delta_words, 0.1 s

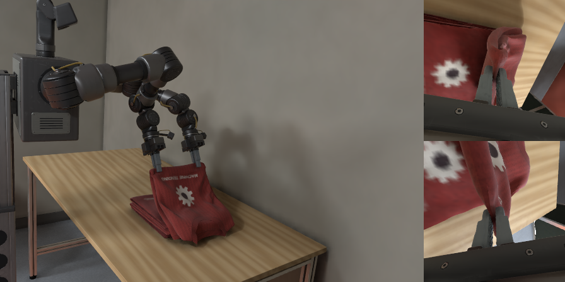R -173 445 1393, 31 87 -39, 54 -50 -68, 7. L -20 445 1511, 30 87 -38, 54 -49 -68, 8. Base. Camera 665, 2 22 98, 100 -10 0

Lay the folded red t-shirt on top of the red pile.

R left 11 down 11 away 12 tipaway 0 close 3 L left 11 down 12 away 13 tipaway 0 close 1 B500500500
